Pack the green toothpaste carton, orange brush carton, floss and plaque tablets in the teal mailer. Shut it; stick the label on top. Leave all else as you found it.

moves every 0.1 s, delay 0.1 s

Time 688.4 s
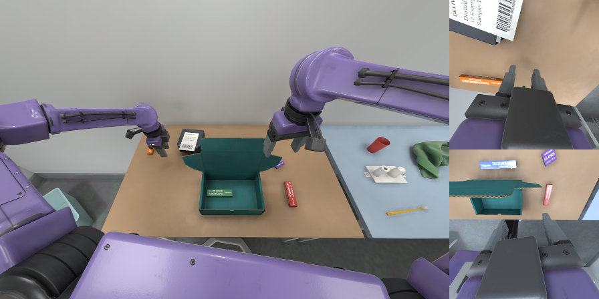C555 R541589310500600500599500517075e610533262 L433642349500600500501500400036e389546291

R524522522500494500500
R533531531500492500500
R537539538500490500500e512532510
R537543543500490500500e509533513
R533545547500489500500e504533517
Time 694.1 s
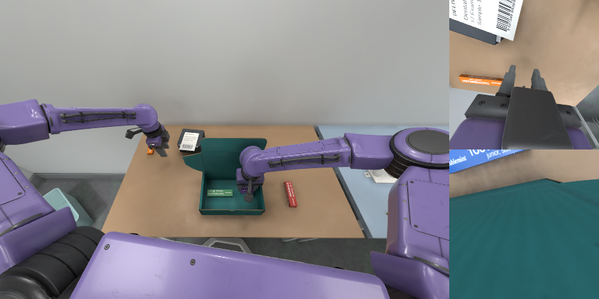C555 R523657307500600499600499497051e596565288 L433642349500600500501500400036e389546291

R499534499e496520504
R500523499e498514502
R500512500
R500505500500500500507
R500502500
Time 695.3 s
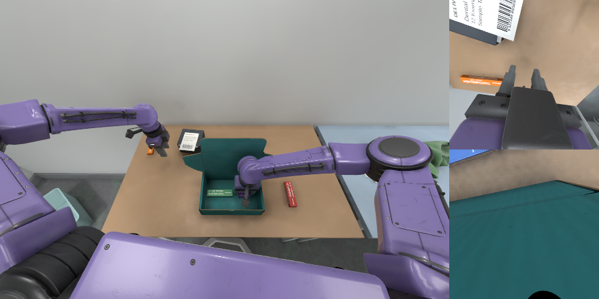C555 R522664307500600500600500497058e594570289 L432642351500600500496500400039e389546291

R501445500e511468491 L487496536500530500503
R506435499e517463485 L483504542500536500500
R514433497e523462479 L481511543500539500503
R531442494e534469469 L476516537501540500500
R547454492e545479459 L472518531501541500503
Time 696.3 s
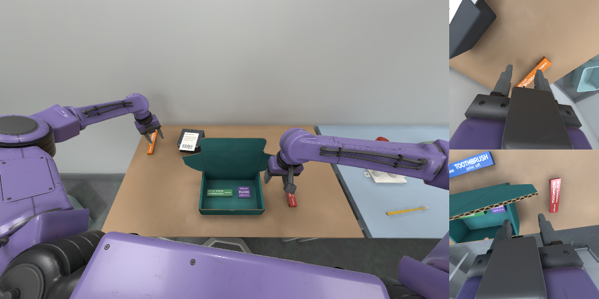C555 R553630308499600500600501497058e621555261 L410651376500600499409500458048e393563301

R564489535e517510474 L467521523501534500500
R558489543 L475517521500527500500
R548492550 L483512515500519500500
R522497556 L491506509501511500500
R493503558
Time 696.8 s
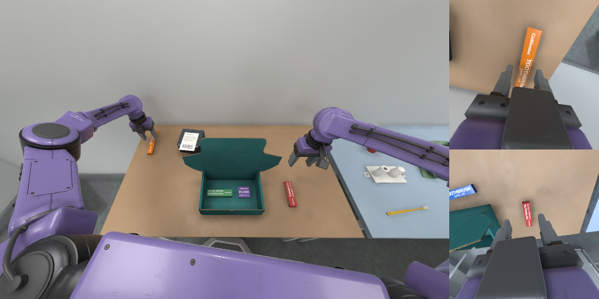C555 R575626325499600499600501497058e623557258 L401658383500600499400500493048e398572306

R467508556e462499553
R451511552e455504555
R445515549e451509552
R445519546
R451527540
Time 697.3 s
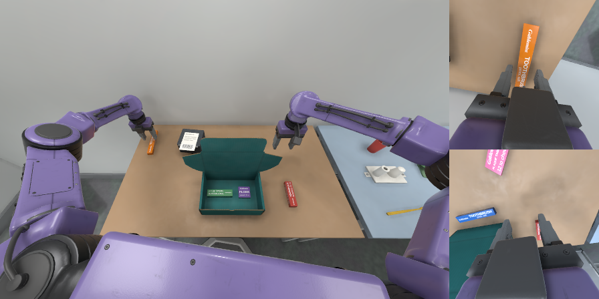C555 R557632349500600499600500497058e605558280 L400658384500600500400500495048e398572306

R459532533
R470530523
R481524515
R490514507
R496507503
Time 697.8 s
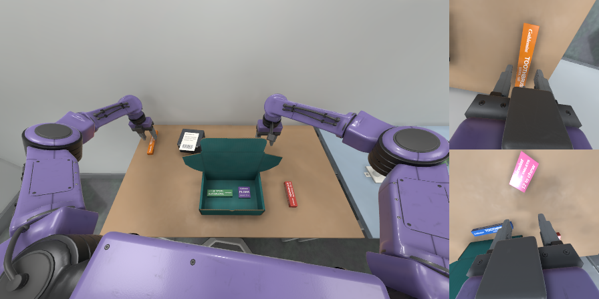C555 R547642357500600499600500497058e592564290 L400658384500600500400500495048e398572306

hold
hold
hold
L501511498
L502522496500499500500
L502527496
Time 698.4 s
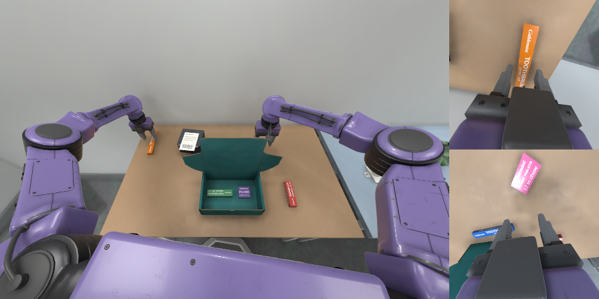C555 R547642358500600500600500497058e591565290 L401661383500600500400500494048e399573306

L501524498
L501515499
hold
hold
L500501499500500500476
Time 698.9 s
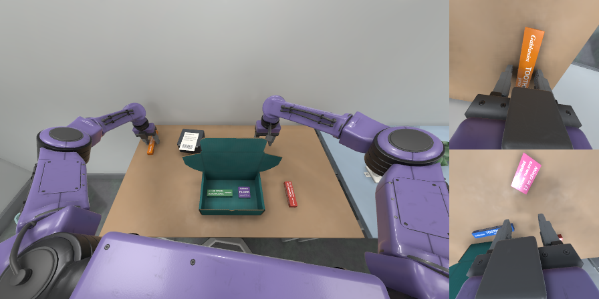C555 R547642357500600500600500497058e591565290 L401667383500600500400500494048e400576307

hold
L500500500
hold
hold
L500500500
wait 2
L500493500
L501484499
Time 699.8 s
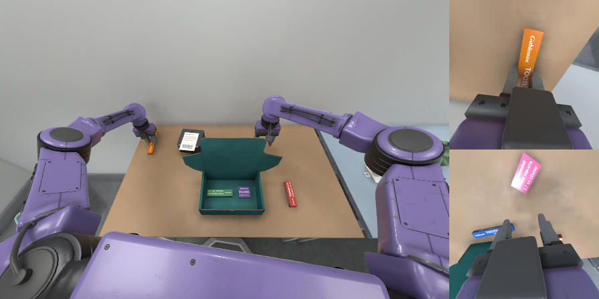C555 R547642358500600500600500497058e591565290 L401667383500600500400500494027e400576307

L503467497500501500500
L507454492500503500500e481474487
L518451478500508500500e471471476
L529456464499514500500e468471469
L539467452499519500500e468477466
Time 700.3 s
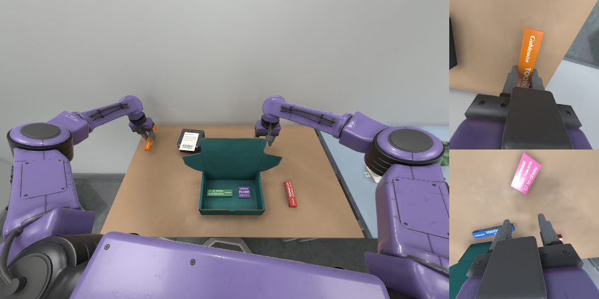C555 R547642358500600499600500497058e591565290 L406651377500600501400500501027e391566299

L544475445499521500500e471484466
L546476443499523500500e474491467
L545471443499523500500
L542464445499523499500
L540459447499523499500
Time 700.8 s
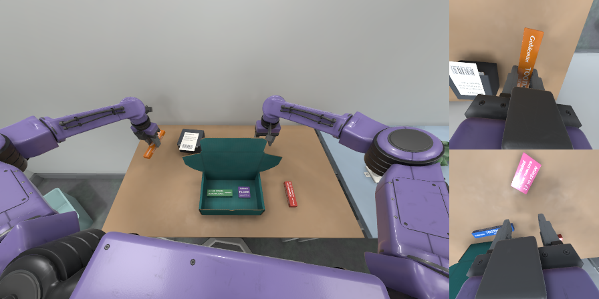C555 R547642358500600499600500497058e591565290 L421640356500600501404499530027e379561286

L538456449499523499500
L538455449499523500500
R500500500 L537454449499522500500
L537454449499522500500
L537455449499522500500
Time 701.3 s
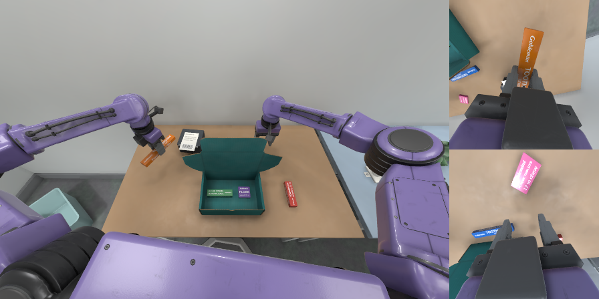C555 R547642358500600499600500497058e591565290 L437622334501600501419500558027e375559277

L539456450499523500500
L543461451499524501500
L549468453499525501500
L557480457499525500500e526465524
L564492462499525500500e537464534
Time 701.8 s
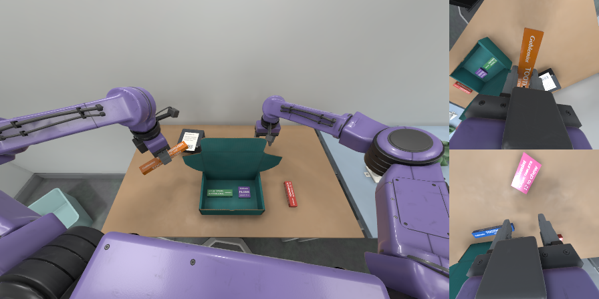C555 R547642358500600500600500497058e591565290 L457605312499600501446499584027e379548280

L569505468498524499500
L571513473499523499500
L573519476499523499500
L572523478499523499500
L567533480499521498500e570500544
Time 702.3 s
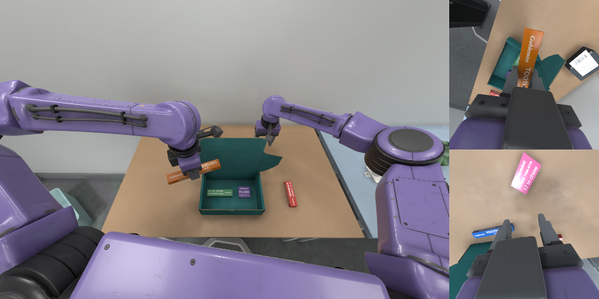C555 R547642358500600500600500497058e591565290 L482608301499600501474499596027e404535298

L559544482499519498500e565514541
L543557486499515498500e554526536
L528567490500512498500e543534530
L515573494500508498500e531540525
L507576496500505499500e526542521
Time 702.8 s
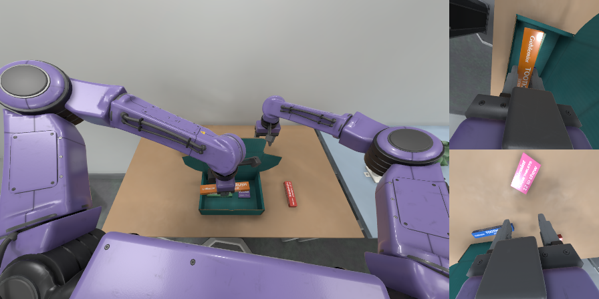C555 R547642358500600500600500497058e591565290 L502633295499600500498500600027e426545312

L503574498500504499500e522543517
L501570498e518544514
L500561499500503499500
L500550498
L500536499
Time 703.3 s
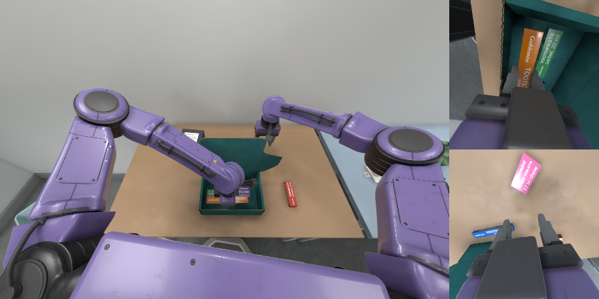C555 R547642358500600500600500497058e591565290 L502658295500600500502500600027e434562317

L500524499500501500500
hold
L500506499500501500510
L500502500500500500507
hold
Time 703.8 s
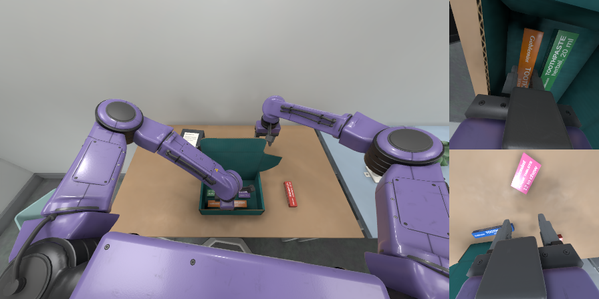C555 R547642358500600500600500497058e591565290 L502666294500600500503500600037e436565318

hold
hold
hold
R501499503501504499503e500503500 L500489500
R502499508503510498507 L500477500
R503504516506518497500 L500457500e488474495
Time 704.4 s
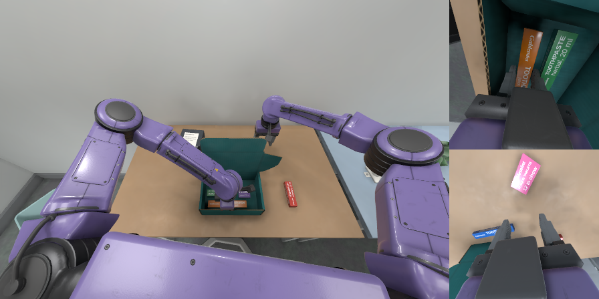C555 R547642358501600500600499493065e591565290 L502663294500600500503500600034e435563317

R504511523508526495503 L500440500e483464492
R505522528510531495500 L500429500e480457488
R506531530512533495500 L500424500e481454484
R506535529512532496500 L500422499e480456481
R505532526512528497500 L499422500e479459479
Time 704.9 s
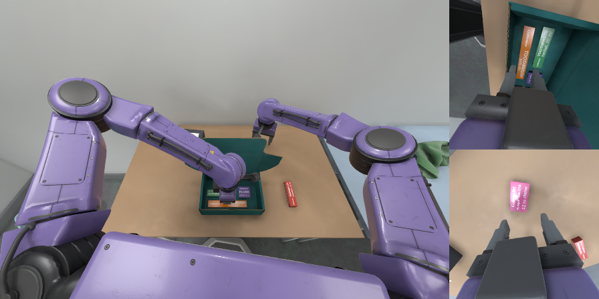C555 R550651369511599511588496452068e583569294 L503635295500600500503500600034e428546312

R504525520510522498500 L494423503e475464477
R503516513508515499500 L486427508500498500500e469469475
R501509507 L470441517500495500500e457482474
L455459527500492500500
L442480535499490501500
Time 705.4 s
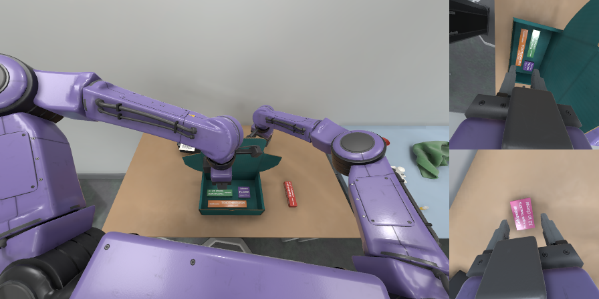C555 R551658375515597518576500435068e577573296 L492607301501600501497499600034e412536303

L436495540499489501500
L434504542499488501500
L438507545500487501500
L452504553500485501500
L472500562500484501500e495511501
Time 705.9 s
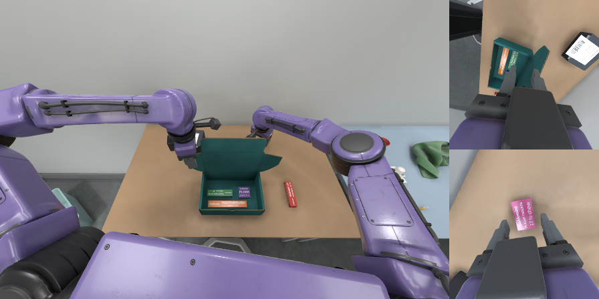C555 R551658375516597518576500435068e578573296 L469607321501600500479500598034e391545292

L500496566500485501500e522499520
L524494567500486501500e541492532
L541497564501487501500e555490537
L547505560501488500500e559496537
L541522549501490500500e552507532
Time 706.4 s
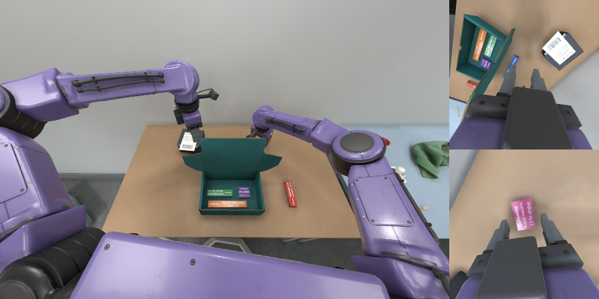C555 R551658375515597518576500435068e577573296 L480606347500600499460501592034e406543303

L531537537501492500500e540516526
L518540523
L509533512
L504520505
hold
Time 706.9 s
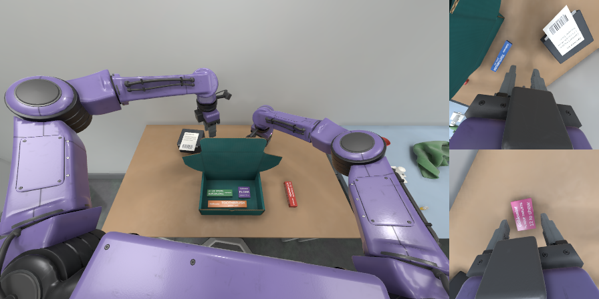C555 R551658375516597518576500435068e577573296 L487619354500600499456500590034e418548310

hold
hold
hold
hold
R501510502
R502519503500499500500
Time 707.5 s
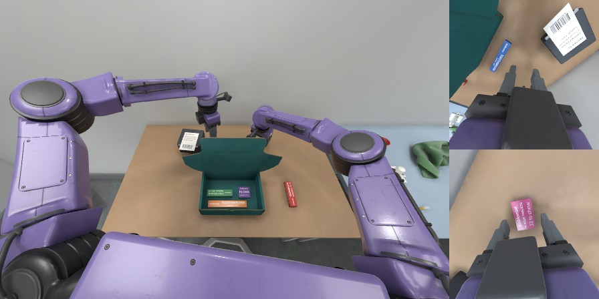C555 R551659375516597518576500435068e577573296 L487619355500600500455500590034e418548311

R503524504
R503521504
R502514503500499500500
hold
hold
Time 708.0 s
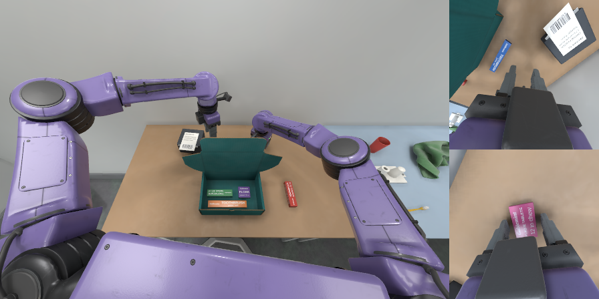C555 R552666376515597518577500436068e574579296 L487619355500600500455500590034e418548311

R500500500500500500476
hold
hold
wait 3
R500493500
R500484500
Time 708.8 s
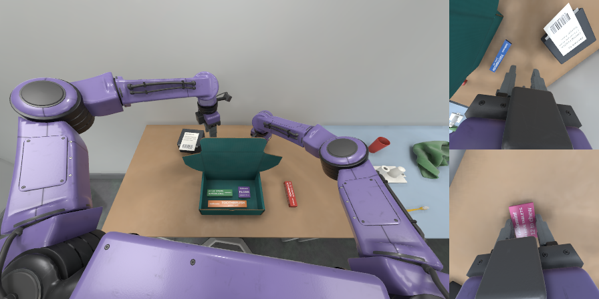C555 R552666377515597518577500436047e574579296 L487619355500600500455500590034e418548311

R500466500
R501451499e515470497
R503437495500499500500e522461494
R508432489500498500500e529459490
R517438475500496500500
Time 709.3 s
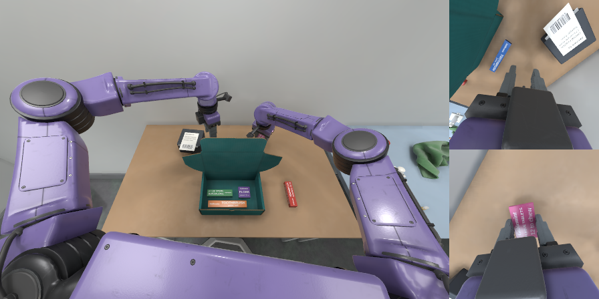C555 R552649376515597519577500436047e581566294 L487620355500600500455500590034e418549311

R527450460499493500500
R535466447499491500500e562467463
R539481439498489500500e564477456 L500499499
R537491433498489500500e562486451
R532496429498489501500e557491447
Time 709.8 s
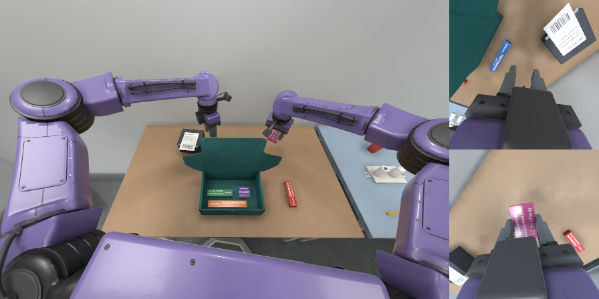C555 R564632357513597520584500445047e605552279 L487619355500600500455500590034e417548311

R525498426499489501500e552498444
R518499424499488500500e547504442
R510500423499488500500e540508443
R501500424499487500500e533511446
R482502431499486500500e520508464 L500500500
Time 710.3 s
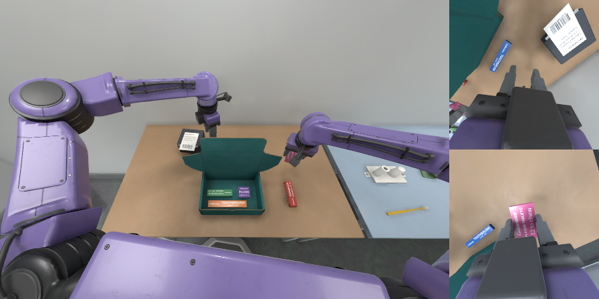C555 R572631323508597522593501462047e624554254 L487619355500600500455500590034e417548311

R462504441499485500500e505500489
R444506460499486500500e486490522
R431506478499487500500e469483547
R424507490499488500500e456481561
R422510495500488500500e446485564
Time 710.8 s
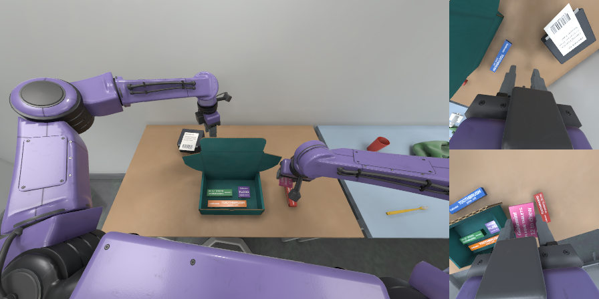C555 R553633308505597523598500479047e618550263 L487619355500600500455500590034e417548311

R425520497500489500500e441496562
R432531498500489501500e441509556
R448546498500491501500e451523546
R465555499e463533535
R481556499501496501500e476536524
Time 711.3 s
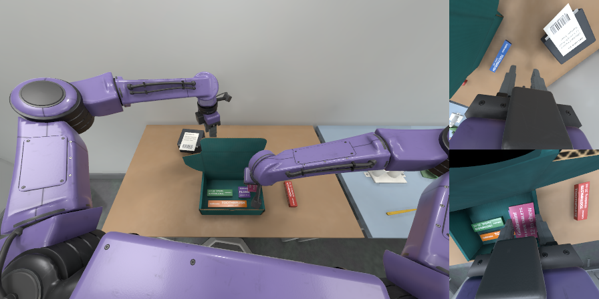C555 R526644308502597523600499494047e597554285 L487620355500600500455500590034e418549311

R492549499
R497536499
R499524499500499501500
R500513500
R500506500500500500507
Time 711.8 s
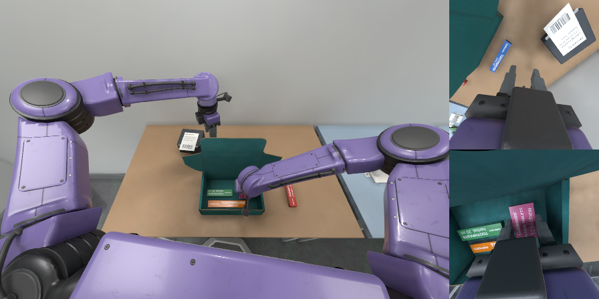C555 R522661308501597524600500496047e593563290 L487620355500600500455500590034e418548311

R500502500500500500500
hold
hold
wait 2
R500491500 L494495501
R500479500500500500492 L487490502500500500497
